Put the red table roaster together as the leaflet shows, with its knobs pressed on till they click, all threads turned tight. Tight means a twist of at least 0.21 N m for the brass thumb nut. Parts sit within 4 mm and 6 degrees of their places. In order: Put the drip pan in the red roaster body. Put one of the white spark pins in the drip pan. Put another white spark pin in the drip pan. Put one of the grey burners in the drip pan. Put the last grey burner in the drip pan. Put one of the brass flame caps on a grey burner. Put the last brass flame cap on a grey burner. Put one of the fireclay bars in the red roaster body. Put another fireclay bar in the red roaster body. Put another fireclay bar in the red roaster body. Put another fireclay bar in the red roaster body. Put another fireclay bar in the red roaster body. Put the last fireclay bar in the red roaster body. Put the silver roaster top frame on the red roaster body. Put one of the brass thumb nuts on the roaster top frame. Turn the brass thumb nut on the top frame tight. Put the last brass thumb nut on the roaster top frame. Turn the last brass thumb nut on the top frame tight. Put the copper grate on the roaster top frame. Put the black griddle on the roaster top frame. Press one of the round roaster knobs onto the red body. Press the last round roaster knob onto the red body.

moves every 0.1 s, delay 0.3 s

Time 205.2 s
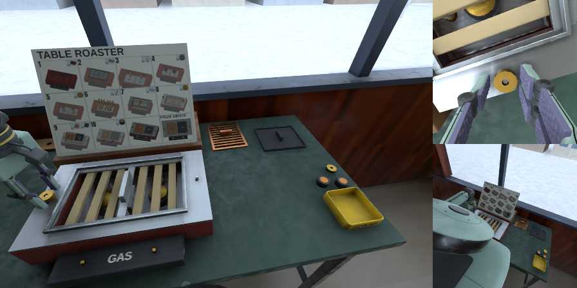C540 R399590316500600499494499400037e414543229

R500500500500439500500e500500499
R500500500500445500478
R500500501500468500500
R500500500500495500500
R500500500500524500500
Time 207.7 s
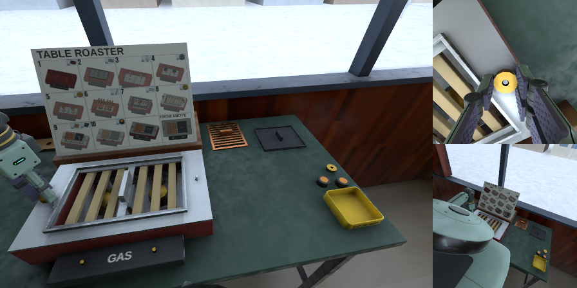C540 R400590316500600500414500550027e411551229

R499500502500553500500e501498500
R499500502500534500500e503492499
hold
hold
hold
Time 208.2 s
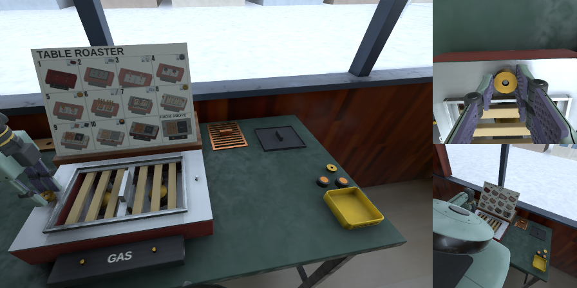C540 R400590316500600500497500600027e411551229

R499500502500511500500
R499500502500521500500
R500500502500516500500e498505501
hold
hold
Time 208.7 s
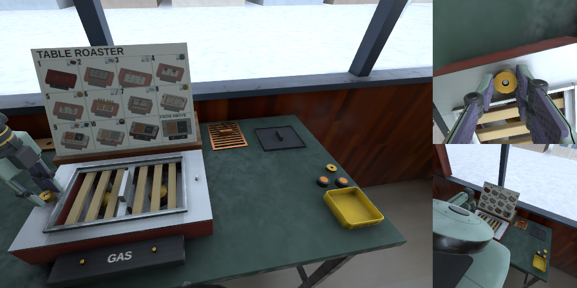C540 R399590316500600500513500599027e411550229

R500500502500501502500
hold
R500500502500501502500
R500500502500506502500
R500500502500510502500
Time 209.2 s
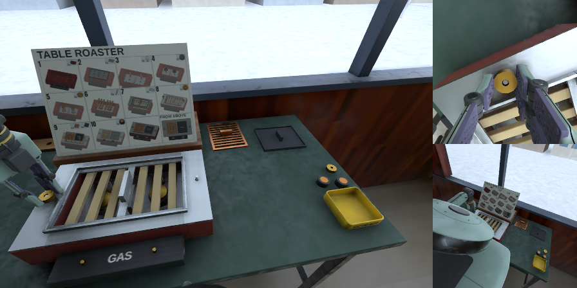C540 R400590316501600501527499596027e410552229

hold
R500500502499503502500
hold
hold
R500500502500508502500e501497500
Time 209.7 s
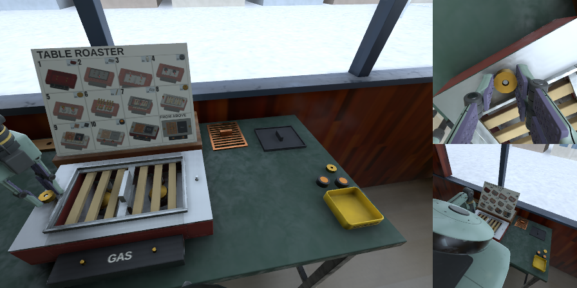C540 R399590316501600501535499593027e410553229

R500500502500515502500e502493500
R500500502500512502500
hold
hold
R500500502500509501500e500499502
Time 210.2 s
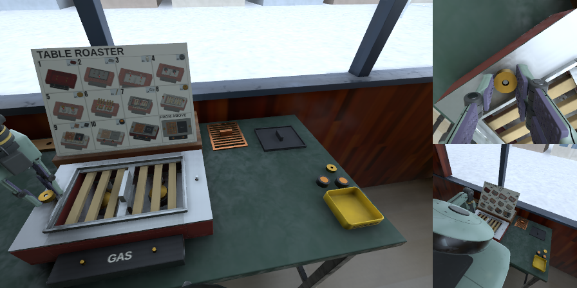C540 R399590316501600501546499589027e410553229

R500500502500516501500
R500500502500513502500
hold
R500501502500502501500
hold
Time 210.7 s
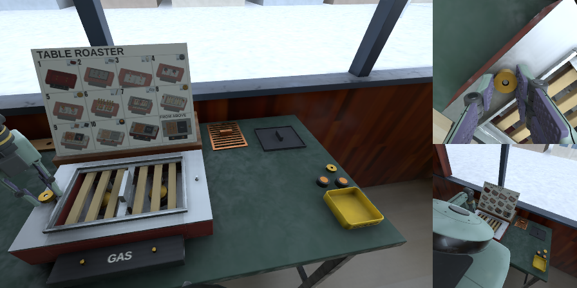C540 R399590316501600500559499581027e410553229

R500500500500500500500
hold
hold
hold
R500500500500500500515
hold
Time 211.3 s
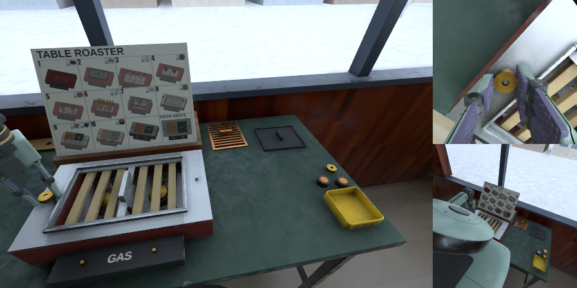C540 R399590316501600500562499578027e410553229

hold
hold
hold
hold
R500490501500500501500
R502480502500500501508
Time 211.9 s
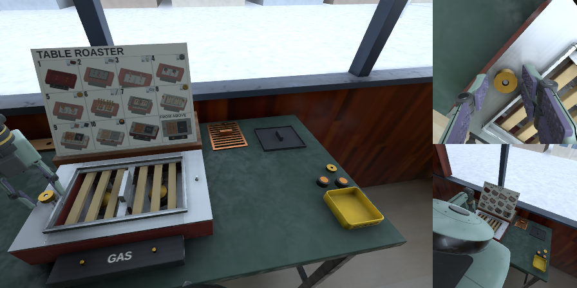C540 R399590316501600500562499578042e410553229

R513478503500497501500e504485505
R526483505500493500500e505483504
R543490508500488500500e505484504
R558494510500484500500e506481507
R565498511500482500500e506482511
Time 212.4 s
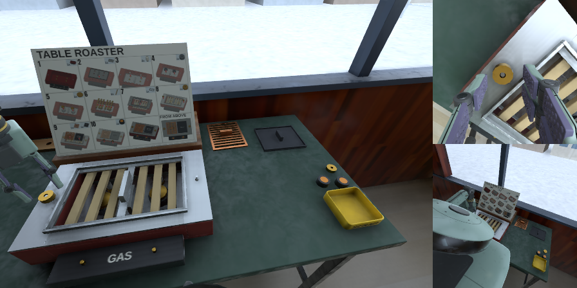C540 R402584317500600500561500579047e411549231

R566500511500482499500e500493519
R567500512500482499500e497499527
R567500512500481499500e497499533
R568500512500481499500e498501540
R565501512500482499500e503494541
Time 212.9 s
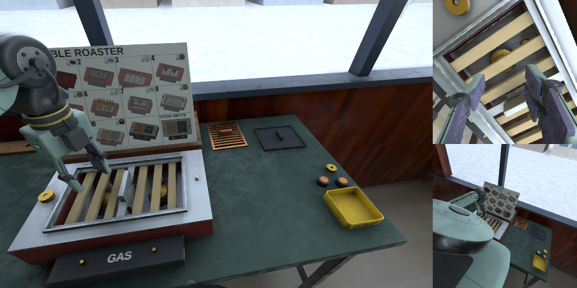C540 R431581321499600500537500593050e413541236

R566502512500482499500e509487543
R566502512500481499500e511490549
R567503513500481498500e512499557
R566504514500482498500e516504563
R566504515500482499500e522505565
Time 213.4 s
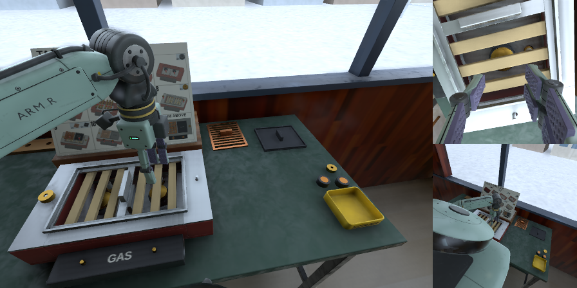C540 R466581327498600500503500600050e415537256

R567505515500481499500e529507567
R567506516501481499500e535509565
R564507516501482499500e540508558
R564507516501482499500e545510555
R566508516500482499500e550505548
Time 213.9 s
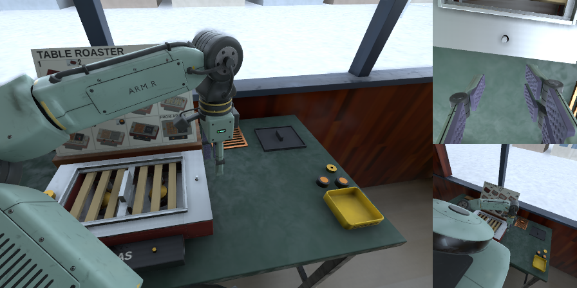C540 R502583334499600499469501595050e426538289

R566508516500481499500e554502542
R564507516501482500500e555506537
R566507516501482499500e559503531
R567508517501481499500e560499523
R566507517501481499500e561503520
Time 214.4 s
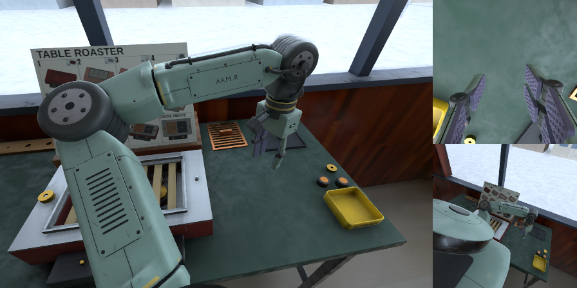C540 R536587342499600499439501579050e452541317

R566508516501482499500e563515520
R563511516501482499500e561513513
R561514516501482499500
R547516513501487499500
R529517508501492499500
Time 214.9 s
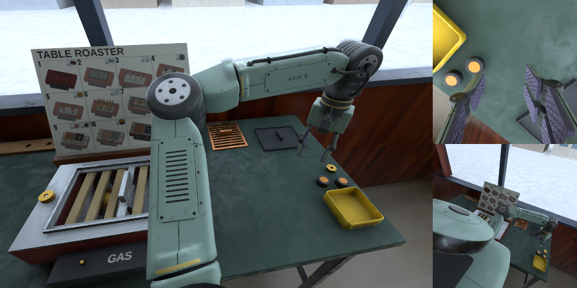C540 R571591350499600498416500555050e485544330

R514512505
hold
R500501502501499500500
hold
hold
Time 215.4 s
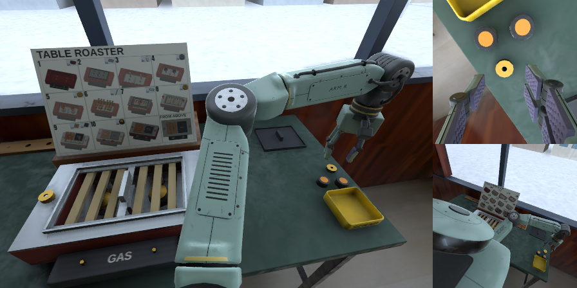C540 R592598355500600499407500536050e506549332

R499513499
R499525498e495509503
R500529498e494510503
R500524499e497509503
R500513500
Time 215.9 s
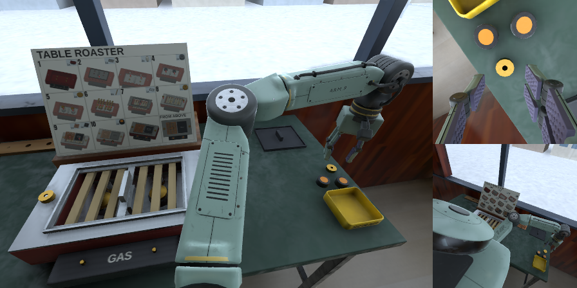C540 R592600355500600500407500536050e506550332

hold
R500500500
R500500500500500500466
R500500500
hold
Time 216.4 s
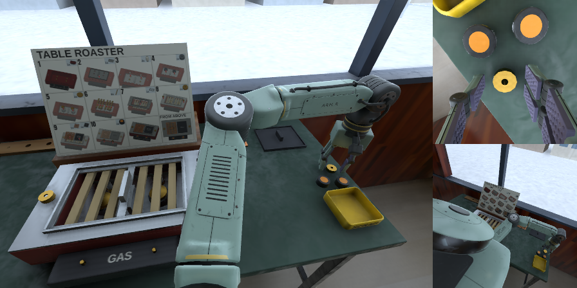C540 R592610355500600499407500536050e505554333

hold
hold
hold
hold
hold
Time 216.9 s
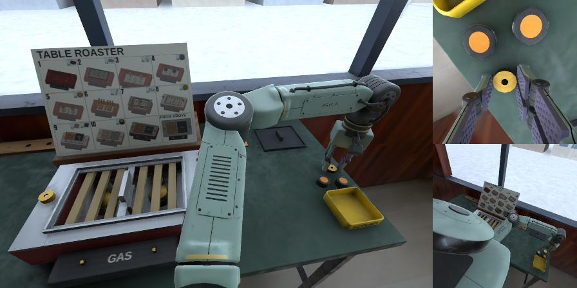C540 R592610355500600499407500536028e505554333

hold
hold
hold
hold
R500489500
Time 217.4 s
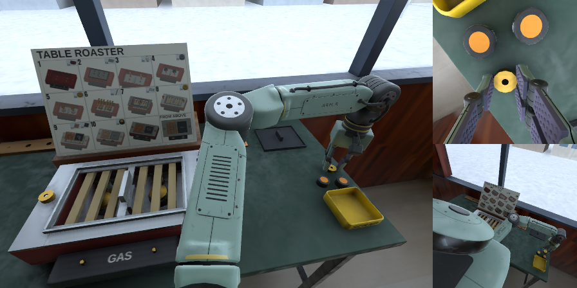C540 R592610355500600499407500536027e505554333

R499479500
R492472498501497499500
R481473496500491500500
R463476492500483500500e464479494
R448482488499476500500e448483493
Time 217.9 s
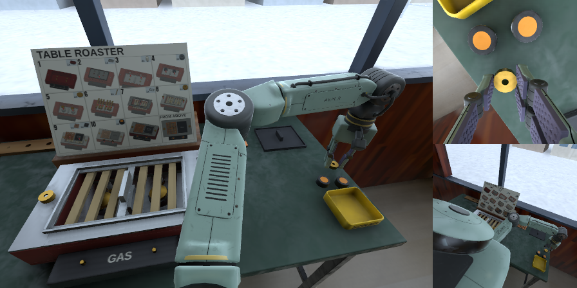C540 R592605355500600500406500535027e505552333

R440487486499472500500e441496494
R438489486499470500500
R438490486499470501500
R438490486499470501500
R437490486499470501500
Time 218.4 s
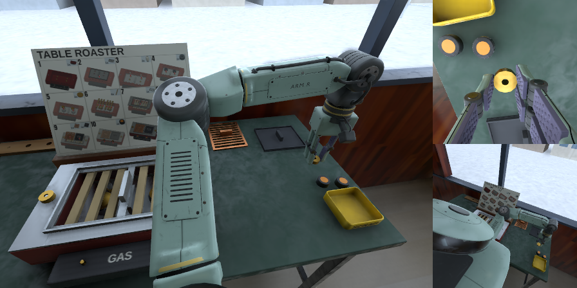C540 R568594349501600501400501497027e484545330

R437490486499470501500e446503473
R439490486499471501500
R438491487499470500500
R437490486499470500500
R437490486499470500500e456495450
